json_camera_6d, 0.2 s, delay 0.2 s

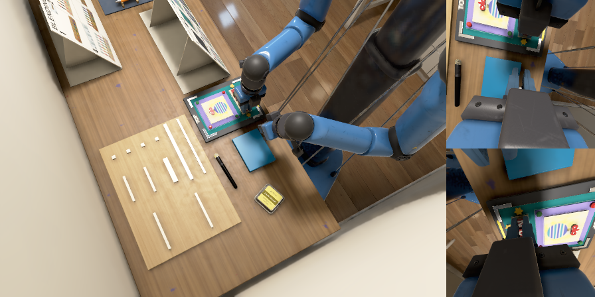R 80 -144 1140, -6 39 92, -89 39 -22, 12. L 135 -68 1061, -27 -5 96, 89 -40 23, 12. Base. Camera 1022, 6 -39 -92
{"right": {"position": [0.080, -0.144, 1.140], "rotation": [0.449, 0.835, -0.319, -0.892, 0.393, -0.224], "gripper": 0.012}, "left": {"position": [0.135, -0.068, 1.061], "rotation": [-0.373, -0.916, -0.149, 0.887, -0.399, 0.232], "gripper": 0.012}, "base": [0.000, 0.000, 0.000]}

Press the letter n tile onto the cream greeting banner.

{"right": {"position": [0.054, -0.202, 1.138], "rotation": [0.448, 0.835, -0.320, -0.892, 0.394, -0.222], "gripper": 0.028}, "left": {"position": [0.135, -0.068, 1.061], "rotation": [-0.373, -0.916, -0.149, 0.887, -0.399, 0.231], "gripper": 0.012}, "base": [0.000, 0.000, 0.000]}
